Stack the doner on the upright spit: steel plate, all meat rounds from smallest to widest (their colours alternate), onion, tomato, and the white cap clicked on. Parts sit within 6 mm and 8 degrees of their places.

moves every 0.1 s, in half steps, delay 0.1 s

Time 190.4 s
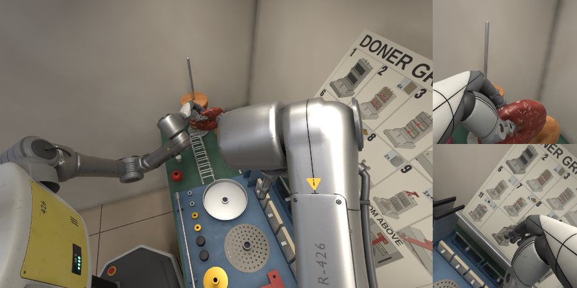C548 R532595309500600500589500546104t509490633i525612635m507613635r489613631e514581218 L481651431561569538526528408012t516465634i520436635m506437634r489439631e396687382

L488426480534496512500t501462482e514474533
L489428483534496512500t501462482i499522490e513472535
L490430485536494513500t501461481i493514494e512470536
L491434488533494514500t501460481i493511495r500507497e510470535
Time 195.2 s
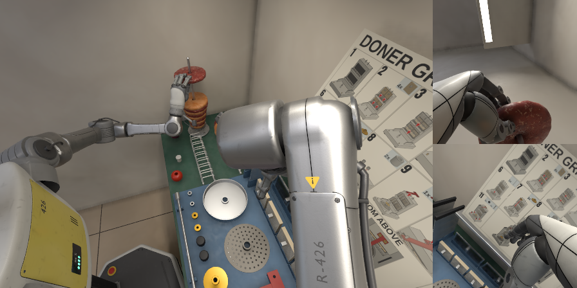C548 R532595309500600500589500546104t509490633i525612635m507613635r489613631e514581218 L465629462527489596500599511013t516466633i527437636m506437635r488437631e363661418

L499584497t500463483e509530480
L499572497t500463483e511526481
L499556497t500463483i493521490e511520483
L497534496t499480493i496511496m500506497r500503499
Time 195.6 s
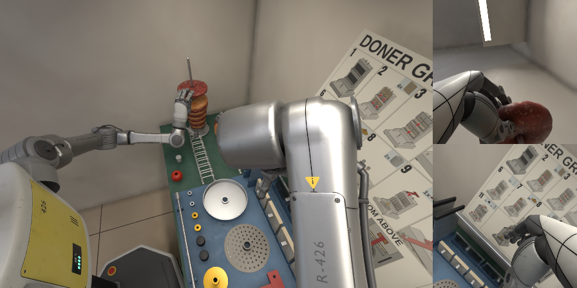C548 R532595309500600500589500546104t509490633i525612635m507613635r489613631e514581218 L465648462527489596500599511013t516466633i528437635m506437635r489436631e364667414

Lt500501500i501500500m500501500r500500501
L497494496m500499500r500499500
L498492492i501500500r500499500
L498496492t500498499i500499499m500499499r500499499
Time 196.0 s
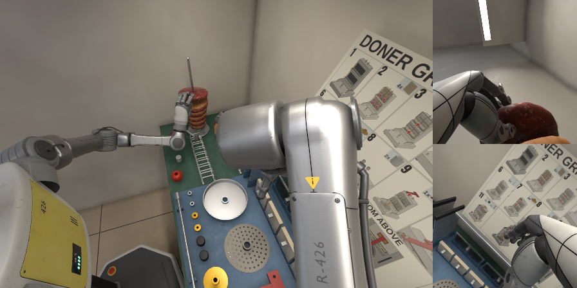C548 R532595309500600500589500546104t509490633i525612635m507613635r489613631e514581218 L464650462527490596500599511018t515471634i529436636m506436635r488435632e365669412

Lm500498500r500498500
L497496496t500500499i501495500m500495500r500494500
Lt500502499i499490500m500492500r500491500
Lt500501500i498492501m500493501
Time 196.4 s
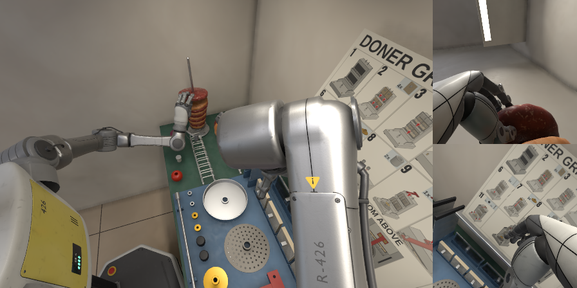C548 R532595309500600500589500546104t509490633i525612635m507613635r489613631e514581218 L464651461527489596500599511025t515474634i529433635m506433635r488432631e364669412

Li497495500
L497500489m501498501
L493506476t501496500i498500500
L490510465t501495500
